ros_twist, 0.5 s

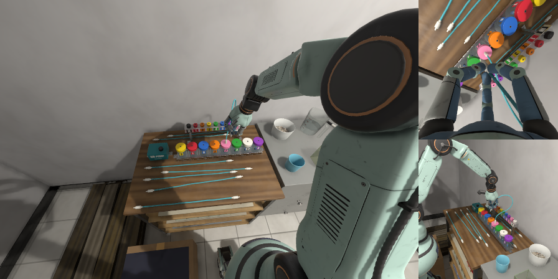R 510 45 1057, 22 20 -96, 93 26 26, 6, tips 0 -15 147, 9 2 144, -10 2 144. Base. Head -6 50. Camera 47 202 1552, 64 -7 -77, -11 -99 0

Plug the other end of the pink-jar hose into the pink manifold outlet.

twist: {linear: {x: 0.127, y: -0.114, z: 0.036}, angular: {x: 0.08, y: -0.63, z: 0.27}}
gripper: {position: 0.000}
thumb: {thumb_x: 0.000, thumb_y: 0.000, thumb_z: 0.000}
index: {index_x: 0.000, index_y: 0.000, index_z: 0.000}
middle: {middle_x: 0.000, middle_y: 0.000, middle_z: 0.000}
cmd_vel: {linear: {x: 0.000, y: 0.000}, angular: {z: 0.000}}
head: {pan: 0.00, tilt: 0.00}
